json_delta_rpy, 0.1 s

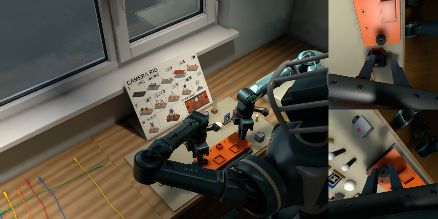R 373 -107 88, 0 0 -100, -87 50 0, 25. L 372 151 115, 0 0 -100, -94 34 0, 39. Base. Camera -318 773 1188, 62 -43 -65, -61 -79 -5

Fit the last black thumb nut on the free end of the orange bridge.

{"right": {"position": {"x": -0.1, "y": 0.0, "z": -3.3}, "grip": 0.13}}
